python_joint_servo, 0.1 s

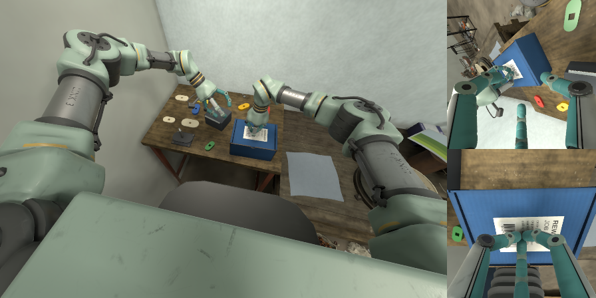R joints 78 10 -95 67 -127 95 -29, 571 -34 120, 1 0 -100, -51 -86 0, 4, tips 0 -9 143, 9 5 143, -8 5 144. L joints 96 29 -126 65 -42 68 74, 581 122 211, -13 -64 -76, 0 76 -64, 74, tips 0 45 147, 39 -23 147, -39 -22 146. Torso joints 467. Base. Camera 95 15 689, 52 11 -85, 21 -98 0
right.servo_j([1.362, 0.178, -1.650, 1.178, -2.223, 1.650, -0.512])
right.gripper.move(0.004)
right.move_thumb(0.000, -0.009, 0.143)
right.move_index(0.009, 0.005, 0.143)
right.move_middle(-0.008, 0.005, 0.144)
left.servo_j([1.676, 0.505, -2.194, 1.134, -0.731, 1.193, 1.294])
left.gripper.move(0.074)
left.move_thumb(0.000, 0.045, 0.147)
left.move_index(0.039, -0.023, 0.147)
left.move_middle(-0.039, -0.022, 0.146)
torso.move(0.467)
base.move(0.000, 0.000, 0.000)

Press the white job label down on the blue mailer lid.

right.servo_j([1.357, 0.175, -1.652, 1.169, -2.219, 1.648, -0.518])
right.gripper.move(0.015)
right.move_thumb(0.000, -0.015, 0.146)
right.move_index(0.014, 0.008, 0.146)
right.move_middle(-0.013, 0.007, 0.146)
left.servo_j([1.674, 0.503, -2.194, 1.132, -0.731, 1.193, 1.294])
base.move(0.000, 0.000, 0.001)
